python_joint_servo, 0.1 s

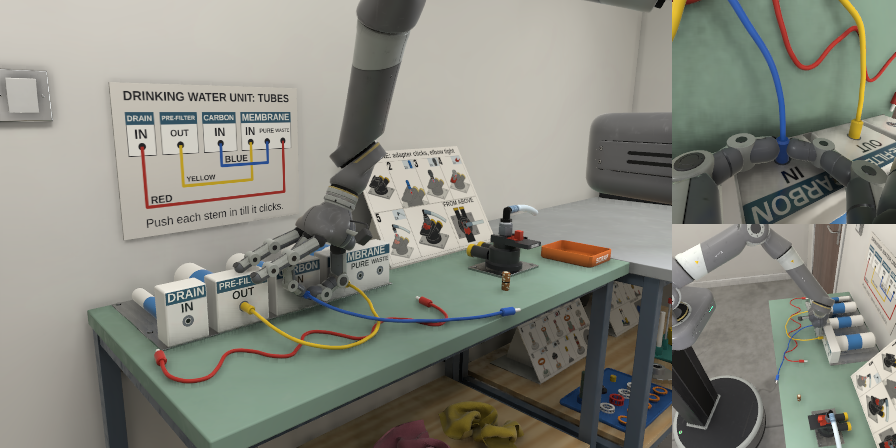R joints -45 68 -31 87 -84 -63 59, 581 349 37, -9 43 -90, -27 86 44, 6, tips 0 -17 157, 30 126 155, 0 12 159, -30 127 154. Torso joints 876. Camera -271 606 356, 92 -34 -21, -35 -94 -1
arm.servo_j([-0.777, 1.190, -0.535, 1.517, -1.466, -1.092, 1.035])
arm.gripper.move(0.006)
arm.move_thumb(0.000, -0.017, 0.157)
arm.move_index(0.030, 0.126, 0.155)
arm.move_middle(0.000, 0.012, 0.159)
arm.move_ring(-0.030, 0.127, 0.154)
torso.move(0.876)

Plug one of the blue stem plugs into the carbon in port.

arm.servo_j([-0.763, 1.210, -0.536, 1.466, -1.479, -1.103, 1.071])
arm.gripper.move(0.000)
arm.move_thumb(0.000, 0.000, 0.147)
arm.move_middle(0.000, -0.015, 0.141)
arm.move_ring(-0.030, 0.130, 0.151)
